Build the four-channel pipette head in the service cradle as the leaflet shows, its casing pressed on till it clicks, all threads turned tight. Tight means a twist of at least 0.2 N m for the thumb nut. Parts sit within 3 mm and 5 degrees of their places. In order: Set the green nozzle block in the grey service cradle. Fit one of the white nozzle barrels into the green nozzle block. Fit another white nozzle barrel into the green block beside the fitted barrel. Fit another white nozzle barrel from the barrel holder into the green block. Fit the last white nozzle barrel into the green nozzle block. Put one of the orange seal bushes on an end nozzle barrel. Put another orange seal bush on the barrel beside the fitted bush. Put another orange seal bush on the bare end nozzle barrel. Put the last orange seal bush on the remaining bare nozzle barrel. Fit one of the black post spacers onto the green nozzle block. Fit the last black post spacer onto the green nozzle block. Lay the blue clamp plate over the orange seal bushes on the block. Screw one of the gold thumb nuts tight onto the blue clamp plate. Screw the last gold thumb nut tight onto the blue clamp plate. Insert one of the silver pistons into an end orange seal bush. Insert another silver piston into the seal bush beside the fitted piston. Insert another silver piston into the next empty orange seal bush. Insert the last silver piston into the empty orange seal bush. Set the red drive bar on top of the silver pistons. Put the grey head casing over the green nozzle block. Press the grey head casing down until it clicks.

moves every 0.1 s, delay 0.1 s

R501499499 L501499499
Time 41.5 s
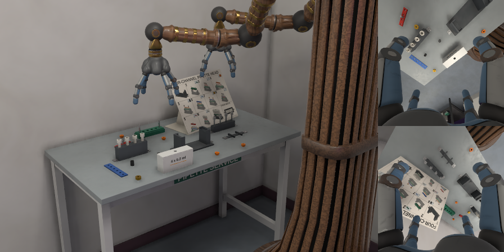C520 R537643833500600500421500439196t500390679i609500679m500609679r391500679e641580827 L462649741500600500579500561195t500610679i610500679m500390679r390500679e565585754

B501503495
B503510484
B506519468
B509527453
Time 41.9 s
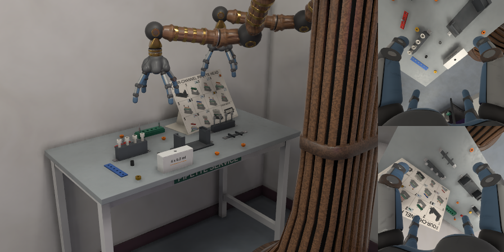C520 R540643837500600500418500443196t500390679i609500679m500609679r391500679e643580825 L461648748500600500582500557195t500610679i610500679m500390679r390500679e564585756

B512534441
B514539434
B515541431
B515539432
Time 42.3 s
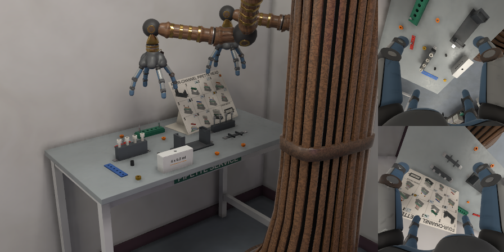C520 R551643848500600500408500460196t500390679i609500679m500609679r391500679e650580817 L456649776500600500592500540195t500610679i610500679m500390679r390500679e559585764

B514536436
B511531445
B508524458
B505515473
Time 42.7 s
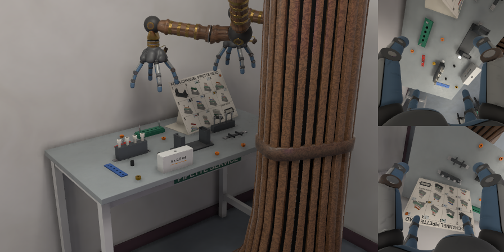C520 R562643856500600500403500476196t500390679i609500679m500609679r391500679e656580809 L457649801500600499597500524195t500610679i610500679m500390679r390500679e557585772

B502506488
hold
hold
hold
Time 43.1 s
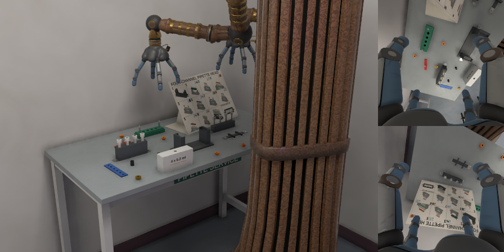C520 R564643857500600500403500478196t500390679i609500679m500609679r391500679e657580808 L458649804500600500597500522195t500610679i610500679m500390679r390500679e558585773

hold
hold
hold
hold
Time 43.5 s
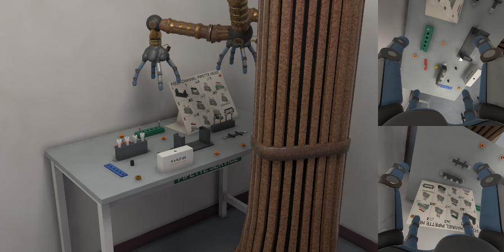C520 R564643857500600500403500478196t500390679i609500679m500609679r391500679e656580808 L458649804500600500597500522195t500610679i610500679m500390679r390500679e557585773

hold
hold
hold
R501503499e498502502 L501503499e498503502
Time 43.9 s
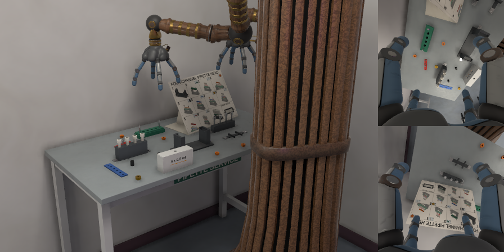C520 R564643857500600500403500478196t500390679i609500679m500609679r391500679e656580808 L458649804500600500597500522195t500610679i610500679m500390679r390500679e557585773

R500509499e498508502 L500509499e498509502
R500516499e498515502 L500516499e498516502
R500521499e498519501 L500521499e498520501
R501525499e497521500 L501525499e498522500
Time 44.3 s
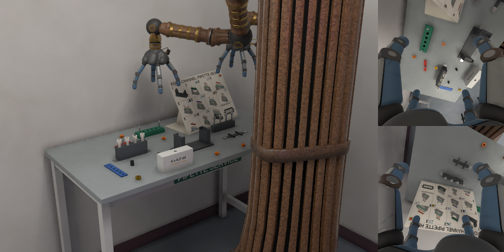C520 R564650857500600500403500478196t500390679i609500679m500609679r391500679e656587808 L458656804500600500597500522195t500610679i610500679m500390679r390500679e557591773

R501524499e497521500 L501524499e498521500
R501521498e498520501 L501521499e498520501
R501519498e498519502 L500519499e498520502
R501521499e498520502 L500520499e498520501
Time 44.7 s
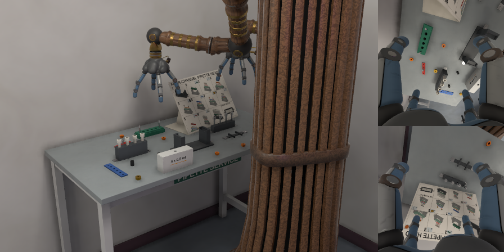C520 R564660857500600500403500478196t500390679i609500679m500609679r391500679e656596807 L458666804500600500597500522195t500610679i610500679m500390679r390500679e557601773

R501521499e498519501 L501520499e498520501
R500519499e498518501 L501519499e499519501
R500517499e498518502 L500518498e499518502
R501519499e498519502 L500519498e498519502
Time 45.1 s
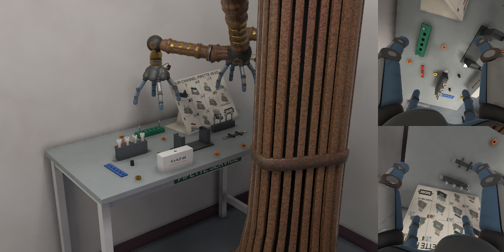C520 R564669857500600500403500478196t500390679i609500679m500609679r391500679e656605807 L458675804500600500597500522195t500610679i610500679m500390679r390500679e557610772

R501519499e498519502 L501519499e498520502
R501518499e498519502 L501518499e498520502
R500514499e498518503 L501514499e499519503
R500509499e498512503 L500509499e498513503
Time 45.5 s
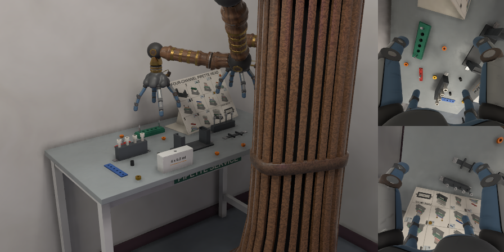C520 R564677857500600500403500478196t500390679i609500679m500609679r391500679e656614808 L458683804500600500597500522195t500610679i610500679m500390679r390500679e557619773

hold
R501499499
hold
L501500499
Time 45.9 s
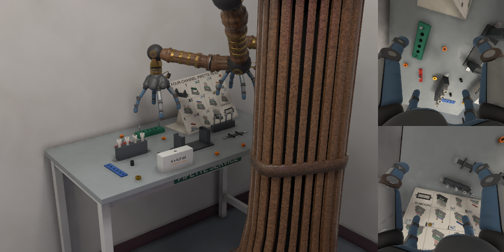C520 R564678857500600500403500478196t500390679i609500679m500609679r391500679e656615808 L458684804500600500597500522195t500610679i610500679m500390679r390500679e557620773

hold
L501498500500499500500t500496500i495500500m500505500r505500500
L500493501500497500500t500490500i490500500m500510500r510500500
L498492504500493500500t500488500i488500500m500512500r512500500
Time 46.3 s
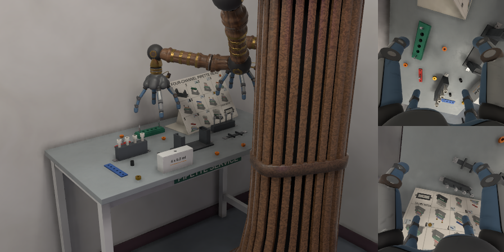C520 R564678857500600500403500478196t500390679i609500679m500609679r391500679e656615808 L458683805500600500597500524189t500605679i604500679m500396679r396500679e557619774

L495500508500486500500t500491500i489500500m500511500r511500500
L492510513500479500500t500494500i489500500m500511500r511500500
L490517518500474500500t500495500i489500500m500511500r511500500
L489520520500470501500t500494500i489500500m500511500r511500500
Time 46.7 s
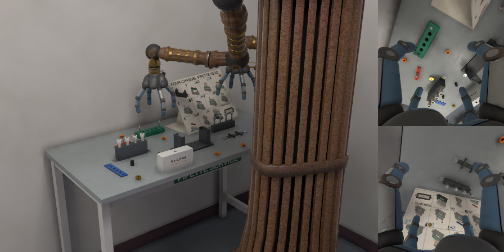C520 R564678857500600500403500478196t500390679i609500679m500609679r391500679e656615808 L454686810501600499586500551164t500594679i590500679m500410679r410500679e554614780

L489521521501468501500t500493500i489500500m500511500r511500500
L489521522501468501500t500492500i489500500m500511500r511500500
L489521521500468501500t500492500i489500500m500511500r512500500
L489520520501469501500t500491500i488500500m500512500r512500500
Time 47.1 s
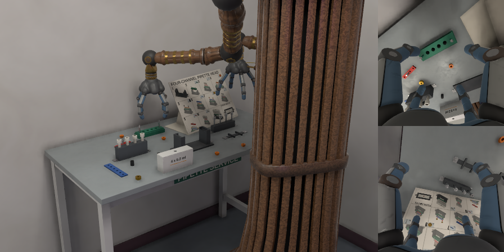C520 R564678857500600500403500478196t500390679i609500679m500609679r391500679e656615808 L449696820501600499552501586141t500584679i576500679m500424679r424500679e546607788

L489519519501471501500t500491500i488500500m500512500r512500500e478487512
L491518516501476501500t500491500i488500500m500512500r512500500e479490509
L495517511501484501500t500491500i488500500m500512500r512500500
L498515505501491501500t500491500i489500500m500511500r511500500
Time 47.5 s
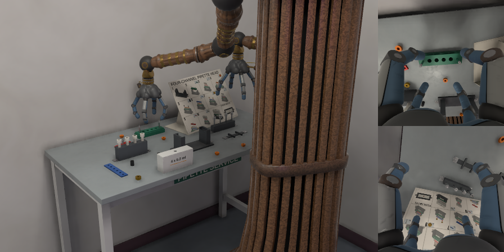C520 R564678857500600500403500478196t500390679i609500679m500609679r391500679e656615808 L445704828501600500518500598116t500573679i562500679m500438679r438500679e538603791

Lt500489500i495500500m500505500r505500500
L501501499t500488500i496500500m500504500r504500500
L501499498500500500500t500488500
Lt500492498i485500496m500515496r515500496
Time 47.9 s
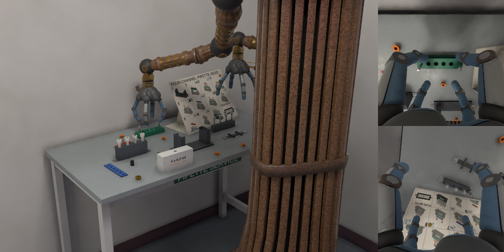C520 R564678857500600500403500478196t500390679i609500679m500609679r391500679e656615808 L445707828500600500515500599095t500559679i556500679m500444679r445500679e537603791

Lt500498500i499500500m500501500r501500500
Lt500499500
hold
hold
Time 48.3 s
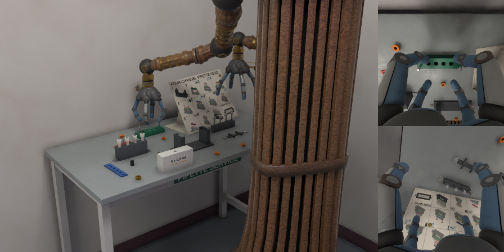C520 R564678857500600500403500478196t500390679i609500679m500609679r391500679e656615808 L445707828500600500515500599089t500555679i554500679m500446679r446500679e537603791

hold
Lr499500500
L501498498
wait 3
L500509498
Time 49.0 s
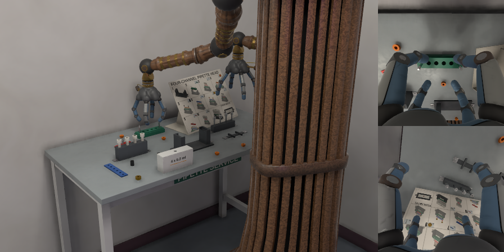C520 R564678857500600500403500478196t500390679i609500679m500609679r391500679e656615808 L445706828500600500515500599090t500555679i554500679m500446679r445500679e538603791

L499520497500501501500
L499526496
L500527498
L501526499
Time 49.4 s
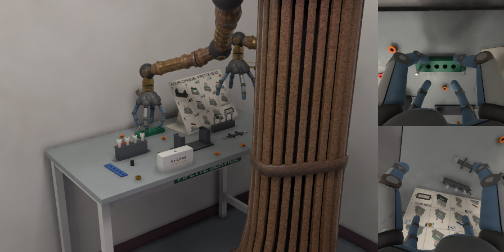C520 R564678857500600500403500478196t500390679i609500679m500609679r391500679e656615808 L445715827500600499516501599090t500555679i554500679m500446679r445500679e534608788

L501521499
L501511499
hold
hold
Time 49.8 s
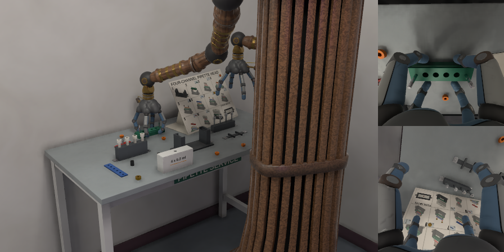C520 R564678857500600500403500478196t500390679i609500679m500609679r391500679e656615808 L445723827500600500516500599090t500555679i554500679m500446679r445500679e531610786

hold
hold
Lt500495500i495500500m500505500r505500500
hold
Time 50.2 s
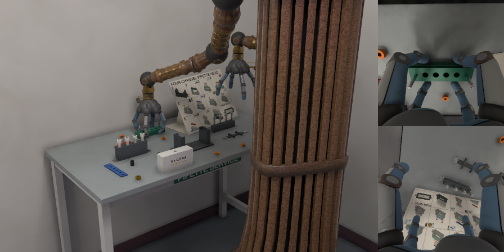C520 R564678857500600500403500478196t500390679i609500679m500609679r391500679e656615808 L445723827500600500516500599088t500554679i554500679m500446679r446500679e531610786

Lt500495500i494500500m500506500r505500500
Lt500495500i494500500m500506500r505500500
Lt500495500i494500500m500505500r505500500
Lt500495500i494500500m500506500r505500500
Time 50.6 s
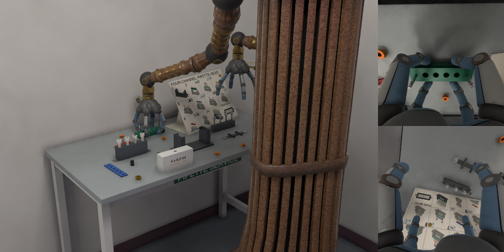C520 R564678857500600500403500478196t500390679i609500679m500609679r391500679e656615808 L445723827500600500516500599074t500547679i547500679m500453679r453500679e531610786

Lt500501500i499500500m500501500r505500500
Lt500497499i494500498m500506498r506500498
Lt500488496i483499494m501517494r516500494
Lt500480493i472499489m501527489r525501490
Lt500479492i471498488m502528488r527502489
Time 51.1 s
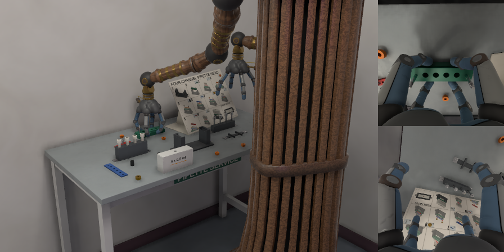C520 R564678857500600500403500478196t500390679i609500679m500609679r391500679e656615808 L445723827500600500516500599064t500543678i540503678m497459678r459497678e531610786

Li475495489m505525489r525506489
Li479491490m508523490r524509489
Li479489490m509522490r523512489
L502491499m510522490r523513489
L504480497i479488490r523514489e508492507
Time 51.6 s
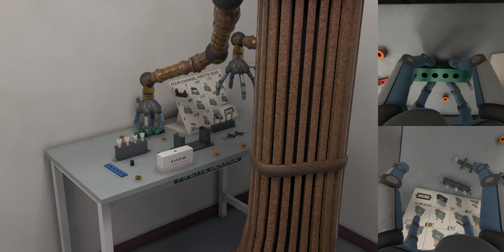C520 R564678857500600500403500478196t500390679i609500679m500609679r391500679e656615808 L445723827500600500516500599060t500541678i537506677m495461677r460494677e532610786

L511473492
L521472483i479486490m511522490r523515489
L531475475i479485490m512522490r523516489
L538479470r523517489
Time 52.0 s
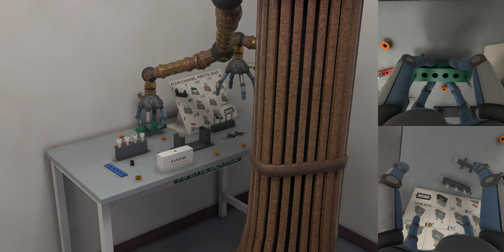C520 R564678857500600500403500478196t500390679i609500679m500609679r391500679e656615808 L451713822499600501516500599060t500541678i538505677m495461677r460495677e547608786

L540482467i479484490m513522490r523518489
L541483466e545499489
L541484467i479483490m514522490r523520489e543496489
L541484467i478482490m515522490e542495488
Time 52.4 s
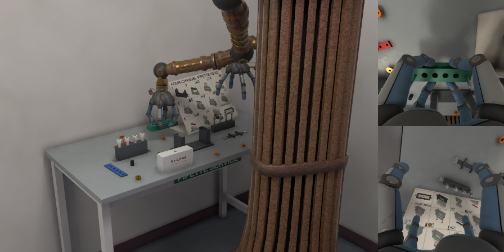C520 R564678857500600500403500478196t500390679i609500679m500609679r391500679e656615808 L468706808499600501516499599060t500541678i538505677m495461677r460495677e569608780

L541483466
L540483466i478481489m516522490
L540483467
L540484467
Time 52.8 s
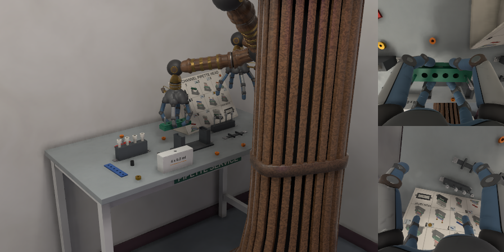C520 R564678857500600500403500478196t500390679i609500679m500609679r391500679e656615808 L485699794499600501516499599061t500541678i538504677m495461677r460495677e588605773

L537487469t499483492i478481488m517523489
L531491474
L522500482t499483492m518523489
L511511490
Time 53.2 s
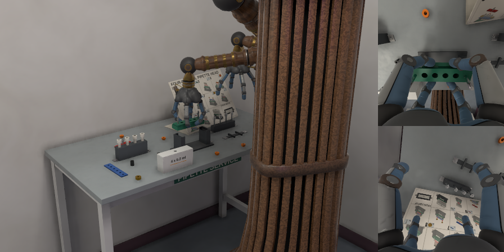C520 R564678857500600500403500478196t500390679i609500679m500609679r391500679e656615808 L500695782499600501516499599061t500541677i538504677m495461677r460495677e601601765

L505513495
L501506498t499483493m520523489
hold
hold
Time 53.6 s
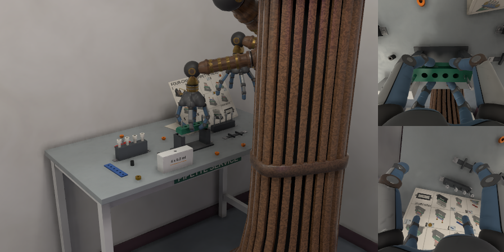C520 R564678857500600500403500478196t500390679i609500679m500609679r391500679e656615808 L501699780499600500516500599061t500541677i538504677m496461677r460495677e601602765

hold
hold
hold
hold
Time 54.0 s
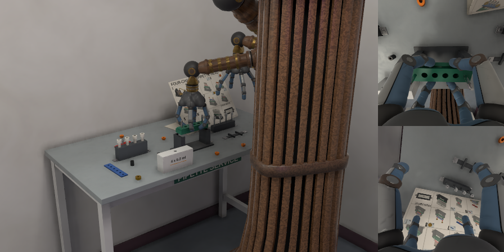C520 R564678857500600500403500478196t500390679i609500679m500609679r391500679e656615808 L502699780499600500516500599061t500541677i538505677m496461677r460495677e601602765

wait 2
L499499499t499483493
Lt499483493
Lt499483493
Lt499483493
Lt499483493
L500498499500499500500t499483493
L500500500499498500500t499483493
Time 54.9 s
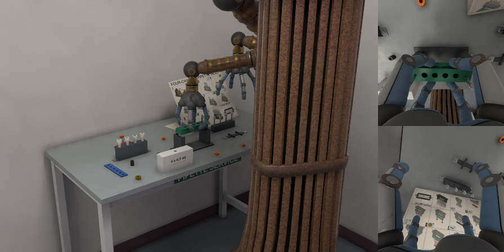C520 R564678857500600500403500478196t500390679i609500679m500609679r391500679e656615808 L501699780499600500515500599061t500541677i538505677m496461677r460495677e601602765

L500501502499497499500t499483492i478481489
L500502502499498499500t499483492
L500503500t499483492
L500504499t499483492
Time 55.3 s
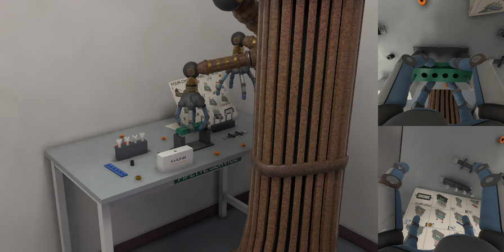C520 R564678857500600500403500478196t500390679i609500679m500609679r391500679e656615808 L501701781500600498512502599061t500541677i538505677m496461677r460495677e600602766

L500504498t499483492
L500504498t499483492
L500504499t499483493r524520488e498504497
L500502499t499483493
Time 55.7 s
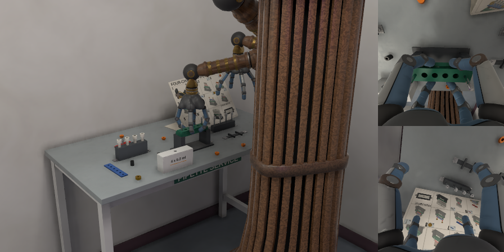C520 R564678857500600500403500478196t500390679i609500679m500609679r391500679e656615808 L501704781500600498512502599061t500541677i538505677m496461677r460495677e599603765

Lt499483493
Lt498483492
Lt498483492
L500500499t499485494i479489491m511522490r522511490
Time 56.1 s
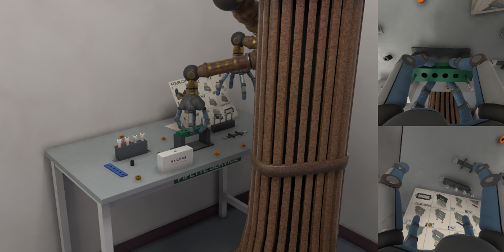C520 R564678857500600500403500478196t500390679i609500679m500609679r391500679e656615808 L501704781500600498512502599061t500541677i538505677m496461677r460495677e599603765

Lt499494498i492496497m505509497r509507497
Lt500501500i501500500m501500500r500501500
L499499500500499500500t500501500m501499500r499501500
Lt500502500i502498500m501498500r498501500
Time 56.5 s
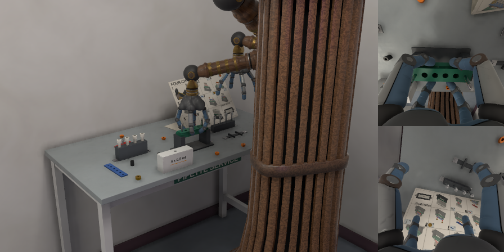C520 R564678857500600500403500478196t500390679i609500679m500609679r391500679e656615808 L501704781500600498512502599064t500543677i539506677m495460678r458494678e599603765

L500500499t500502500i502498500m501498500r498502500
Lt500505500i506498500m502495500r496502500
Lt500511501i515496501m504487501r488505501
L500499499i516495501r486506501
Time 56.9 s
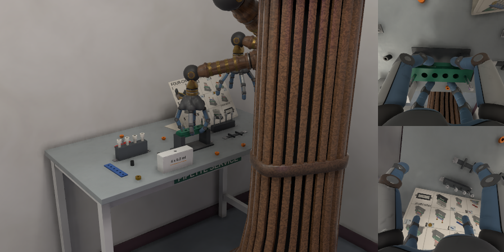C520 R564678857500600500403500478196t500390679i609500679m500609679r391500679e656615808 L501704781500600498512502599076t500549678i546504677m497454678r453496678e599603765

L500493499t500505501i510497501m503492501r491504501
L500486499501501500500i503498500r497501500
L499483498t500501500i500499500
L499483498502500500500i499500501r501500500
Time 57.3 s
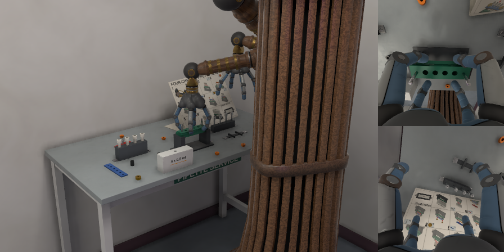C520 R564678857500600500403500478196t500390679i609500679m500609679r391500679e656615808 L501700781500600499512501599089t500554679i555500678m500446679r445500679e601601766

L500489499
L500496500
hold
hold
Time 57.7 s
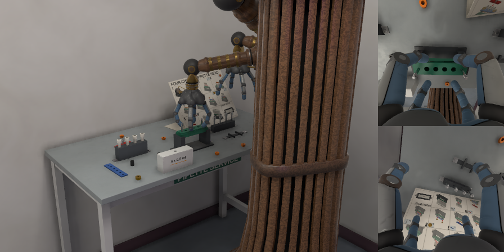C520 R564678857500600500403500478196t500390679i609500679m500609679r391500679e656615808 L501697781500600500512500599090t500555678i555500679m500446679r445500679e601600766

hold
Lt500505502i510500502m500494501r490500502
Lt500521505i531500504m500478504r471500503
Lt500540504i561500496m500459503r437500495
Lt500547498i570500483m500454499r429500484
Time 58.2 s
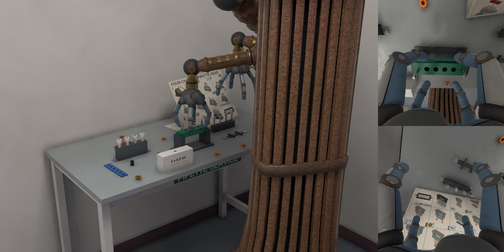C520 R564678857500600500403500478196t500390679i609500679m500609679r391500679e656615808 L501697781500600500512500599117t500569683i575500683m500432682r427500682e601600766

Lt500531496i551500481m500466496
Lt500516496i526500486r474500486
Li514500490r486500490
Lt500502499i510500493r489500491
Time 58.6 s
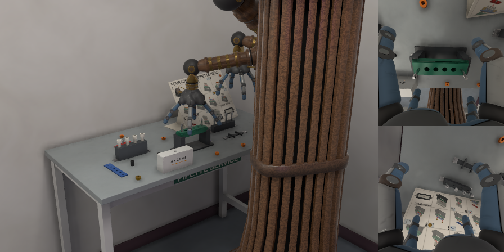C520 R564678857500600500403500478196t500390679i609500679m500609679r391500679e656615808 L501697781500600500512500599195t500609680i636500665m500392680r364500665e601600766

Li508500494
L500499498t500497500i504500496m500501500
L498494498t500491500m500506500
L496488498t500488500m500511500
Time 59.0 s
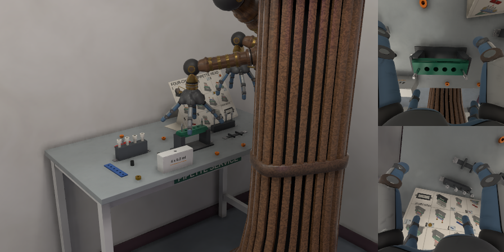C520 R564678857500600500403500478196t500390679i609500679m500609679r391500679e656615808 L501696781500600500512500599195t500608679i643500660m500392679r355500658e601600766

L489489495500499500500t500490499m500510499
L481494492500498500500t500493500m500510499
L472498489500497500500t500494500m500510499e475514509
L466500487500497499500t500495500m500512500
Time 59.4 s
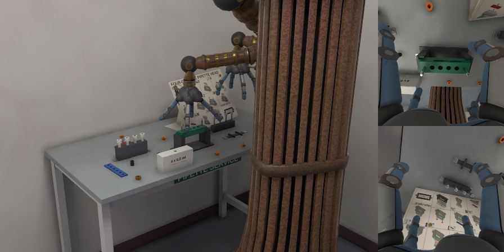C520 R565678857500600500403500478196t500390679i609500679m500609679r391500679e656615808 L495693779500600500510500599169t500595679i640500662m500406679r354500657e595602769

L462501485500497500500t500494500m500512500
L461500485500496500500t500493500m500513500
L462500485500496500500t500492500m500512500
L461500484500496500500t500492500m500512500e462516506
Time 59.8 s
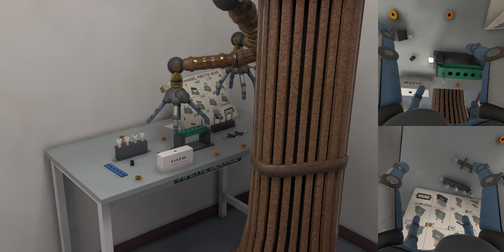C520 R564678857500600500403500478196t500390679i609500679m500609679r391500679e656615808 L479693773501600500505500600146t500587679i640500662m500421679r354500657e580609775

L462500485501496500500t500492500m500512500
L461500485501496501500t500492500m500512500
L461500485500497501500t500492500m500512500
L462499485500497501500t500492500m500512500
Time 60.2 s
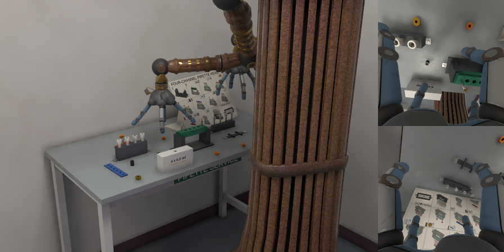C520 R564678857500600500403500478196t500390679i609500679m500609679r391500679e656615808 L462693767501600500499500600122t500576679i640500662m500435679r354500657e562615777

L462500485500496501500t500490500m500512500
L462500485501496500500t500488500m500512500
L462499484501496500500t500488500m500512498
L462499485500496501500t500488500m500512493
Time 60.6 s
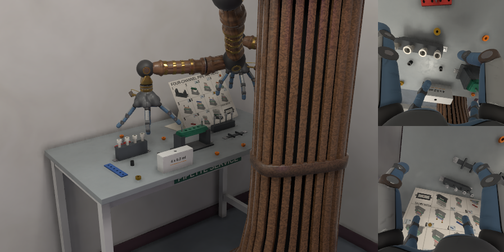C520 R564678857500600500403500478196t500390679i609500679m500609679r391500679e656615808 L445694761501600500493500600094t500563679i640500662m500450679r354500657e544618778

L464500486500497502500t500488500m500511490
L466500487500497501500t500488499m500511486
L472504489500497501500t500488494m500511491
L479509492t500488490m500511495
